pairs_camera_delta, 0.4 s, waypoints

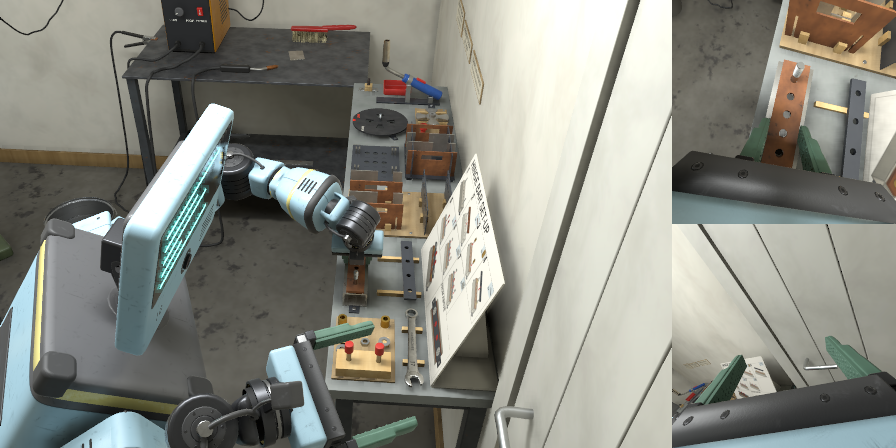R 53 173 703, 92 -18 36, 36 77 -52, 110. L 49 80 1448, 2 40 92, 100 5 -4, 40. Base. Camera 1827, 1 -79 -61

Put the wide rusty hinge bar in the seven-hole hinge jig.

R: position x=+0 y=+0 z=+0 | L: position x=+0 y=+1 z=+1 rotation rx=+0.0 ry=+0.0 rz=+0.0 grip=+12 | base forward=+0 left=+0 turn_left=+0.0
